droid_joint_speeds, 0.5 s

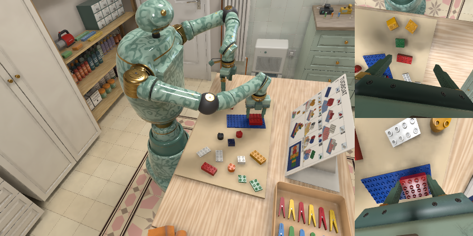R joints 80 -1 -80 55 104 -108 -14, 554 11 41, 0 0 -100, 98 22 0, 62. L joints 111 37 -108 124 121 -91 106, 379 132 132, 0 0 -100, 11 99 0, 110. Torso joints 324. Base. Camera 559 -859 834, -34 65 -68, 93 36 -13

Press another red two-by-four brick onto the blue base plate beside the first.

[0.00, 0.01, 0.00, 0.03, 0.00, -0.01, 0.02, 0.52, 0.01, 0.00, 0.00, 0.01, 0.00, 0.00, 0.01, 0.00, -0.001, 0.000, 0.000, 0.000]
